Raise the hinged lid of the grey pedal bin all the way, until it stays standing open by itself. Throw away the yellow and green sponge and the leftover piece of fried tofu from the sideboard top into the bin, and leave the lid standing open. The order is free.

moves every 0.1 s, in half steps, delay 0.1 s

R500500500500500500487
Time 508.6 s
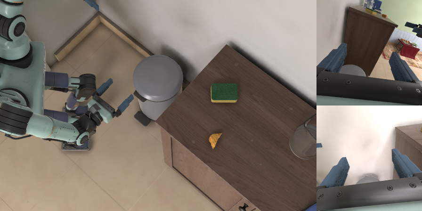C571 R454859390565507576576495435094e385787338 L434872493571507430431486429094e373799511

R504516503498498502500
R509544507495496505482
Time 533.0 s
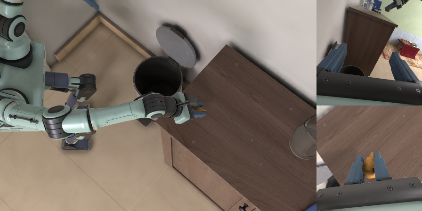C571 R523850368566573517525500403024e410807344 L434872493571507430431486429094e373800511

R404528625493486523500
R408540626493486523500
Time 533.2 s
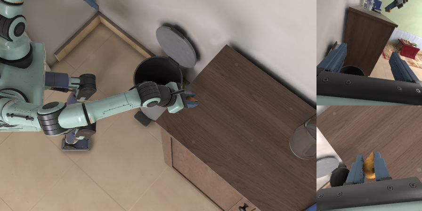C571 R515851378561577518529500404024e407803346 L434872493571507430431486429094e373800511

R415558621493486523500
R422574616493484521500
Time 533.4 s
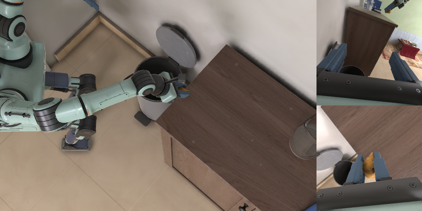C571 R510853385557580519532500405024e407802347 L434872493571507430431486429094e373800511

R429590607493484517500
R439604600494486515500
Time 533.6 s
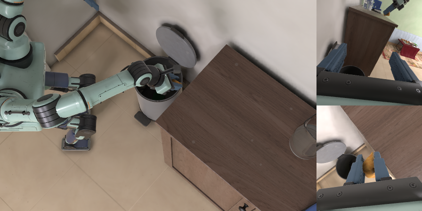C571 R502860397550585519536500407024e408801351 L434872493571507430431486429094e373800511

R448618591494486513500e527520538
R455626584496488512500
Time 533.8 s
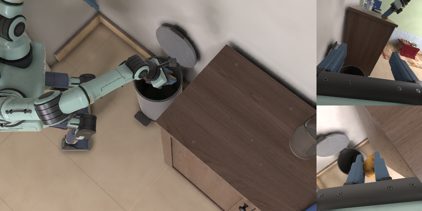C571 R497868404546587520540500408024e410803353 L434872493571507430431486429094e373799511

R462632577497488508500
R467638570497488506500
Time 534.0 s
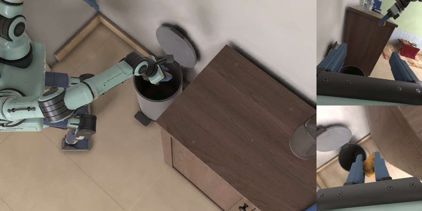C571 R495875410543588520542500409024e411804355 L434872493571507430431486429094e373799511

R472642563497490504500
R477644559499490504500
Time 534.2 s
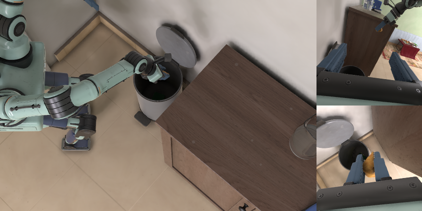C571 R492888416540589521546500411024e416809360 L434872493571507430431486429094e373799511

R479644558500490502500
R482646554500490500500
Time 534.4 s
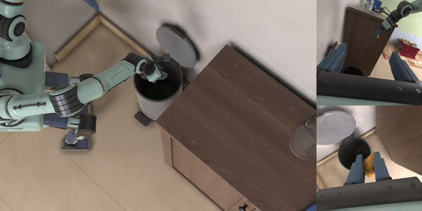C571 R490897420539590521547500412024e417812362 L434872493571507430431486429094e373799511

R484646552500490500500
R486646551500490498500
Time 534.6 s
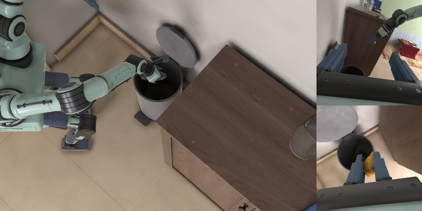C571 R489908424538590522550500413024e420817366 L434872493571507430431486429094e373799511

R486646551502492498500
R486646553503492496500
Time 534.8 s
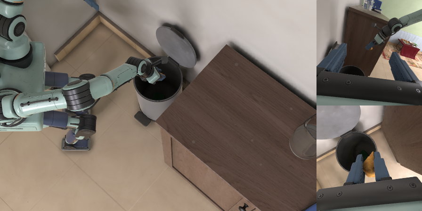C571 R488922429538590523553500415024e424828373 L434872493571507430431486429094e373799511

R486646553503492496500
R486646553503490494500
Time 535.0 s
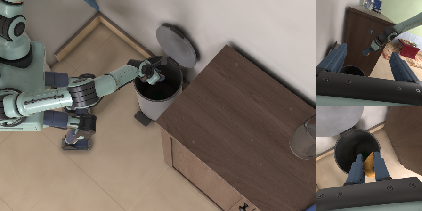C571 R486934433538589525554500416024e426835378 L434872493571507430431486429094e373799511

R486646553503490494500
R486646553505490495500e493622572
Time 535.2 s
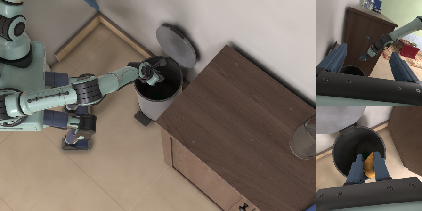C571 R485945437538589526556500417024e426844383 L434872493571507430431486429094e373799511

R486644553505492493500e484628568
R488642553505492493500e473640559
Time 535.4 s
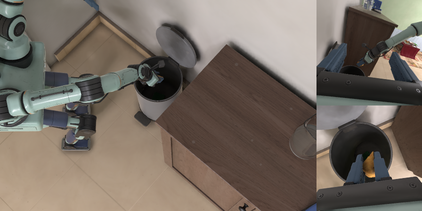C571 R484957442539588528559500419024e426854389 L434872493571507430431486429094e373799511

R489630549505492493500e468644542
R492616543505492495500e459642528
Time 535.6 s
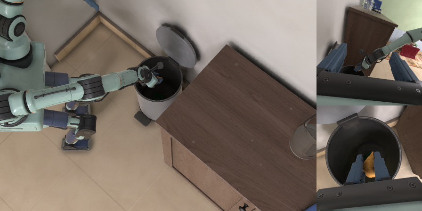C571 R483968446540587530561500420024e423865393 L434872493571507430431486429094e373799511

R495590532505494495500e461618516
R499562520503496496540e466590511
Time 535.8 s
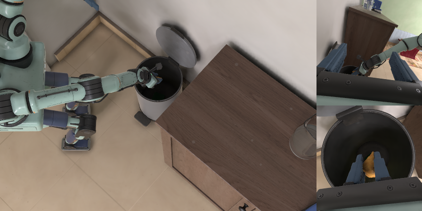C571 R482977449540586532562500422024e420875394 L434872493571507430431486429094e373799511

R501536508503500496540e479554505
R501516504500500498540e488528502
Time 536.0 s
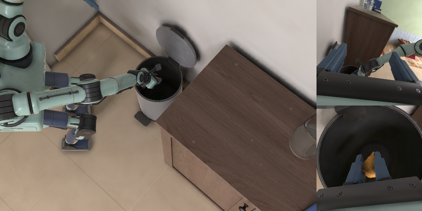C571 R482982451540585533563500423054e418881395 L434872493571507430431486429094e373799511

R502506500500500500530e496512499
R502502500500500500500e498504500
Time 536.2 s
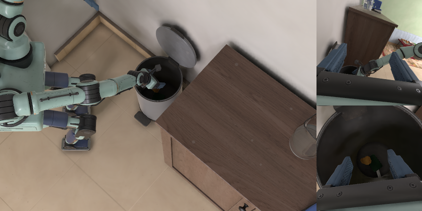C571 R482983451541585534563500422092e417882395 L434872493571507430431486429094e373799511

hold
R500500500
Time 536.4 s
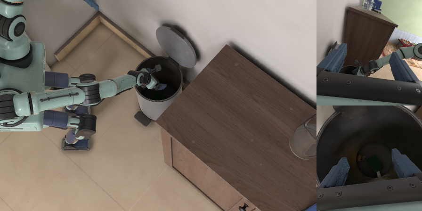C571 R482983451541585533563500422094e417882395 L434872493571507430431486429094e373800511

hold
hold
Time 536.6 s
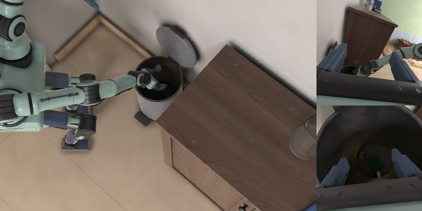C571 R482983451541585534563500422094e417882395 L434872493571507430431486429094e373799511

hold
hold
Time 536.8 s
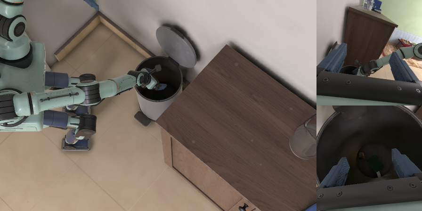C571 R482983451541585534563500422094e417882395 L434872493571507430431486429094e373799511

hold
R489480490498496500500
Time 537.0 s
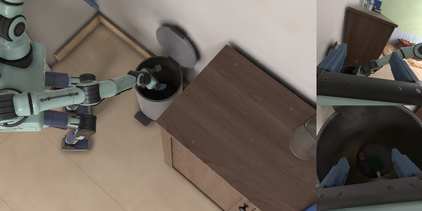C571 R482983451541585534563500422094e417882395 L434872493571507430431486429094e373799511

R479460479498494502500e531412497
R469440465495490503500e542386476
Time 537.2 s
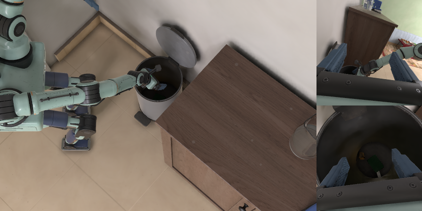C571 R481982451541585534564500423094e419877395 L434872493571507430431486429094e373799511

R462434456497490506500e542392448
R458430455497488506500e539406429
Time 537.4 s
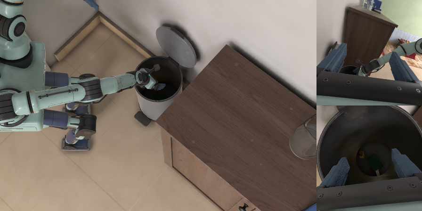C571 R479977448539586534566499425094e423868392 L434872493571507430431486429094e373799511

R452418452497486506500e533400416
R447404448495484507500e524386419
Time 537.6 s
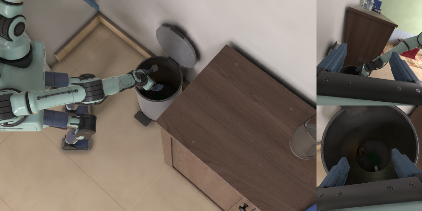C571 R476972445537586534568500427094e426861386 L434872493571507430431486429094e373800511

R442394443495482507500e515376427
R438390438493480507500e503368436
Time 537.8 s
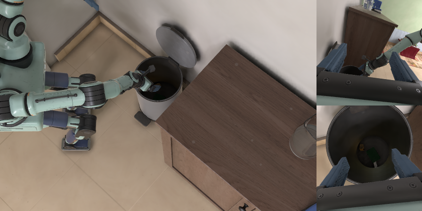C571 R472965440534587535571500430094e427852380 L434872493571507430431486429094e373799511

R436390438493480507500e492366446
R439392436493482507500e480362457
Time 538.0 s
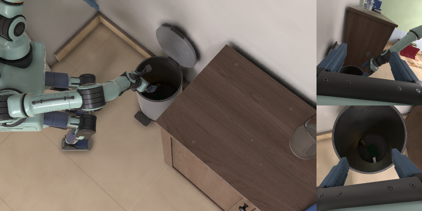C571 R467956436531588535575500434094e427842375 L434872493571507430431486429094e373799511

R446404443493484505500e476380474
R456424455495488505500
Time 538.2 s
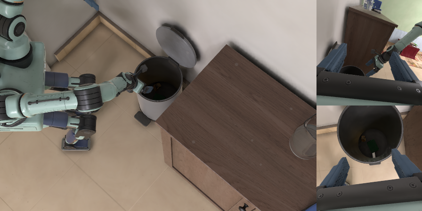C571 R463948431528589535578500437094e425832371 L434872493571507430431486429094e373800511

R472450472
R484474485
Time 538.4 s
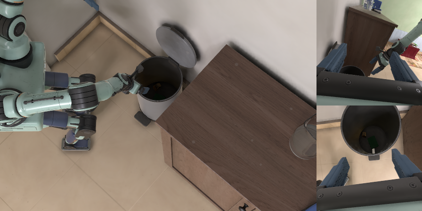C571 R460943428527590534580500440094e424828371 L434872493571507430431486429094e373799511

R493490493500498502500
hold
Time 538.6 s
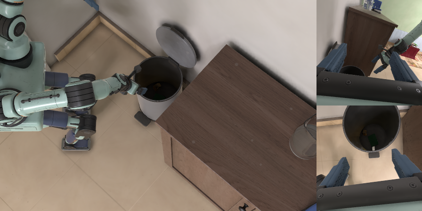C571 R458940426525591534581500441094e423823371 L434872493571507430431486429094e373799511

hold
hold
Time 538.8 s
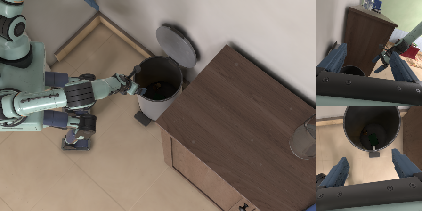C571 R458939426525591535581500441094e423823371 L434872493571507430431486429094e373799511

hold
hold
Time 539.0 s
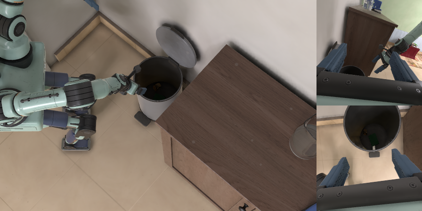C571 R458939426525591535581500441094e423823371 L434872493571507430431486429094e373799511

hold
hold
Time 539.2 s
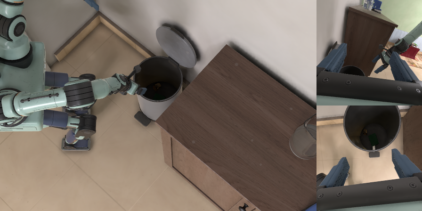C571 R458939426525591535581500441094e423823371 L434872493571507430431486429094e373799511

hold
hold
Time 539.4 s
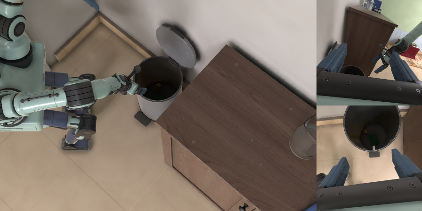C571 R458939426525591535581500441094e423823371 L434872493571507430431486429094e373799511

hold
hold
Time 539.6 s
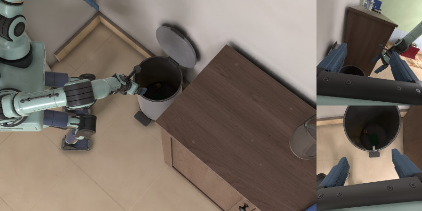C571 R458939426525591535581500441094e423823371 L434872493571507430431486429094e373799511

done
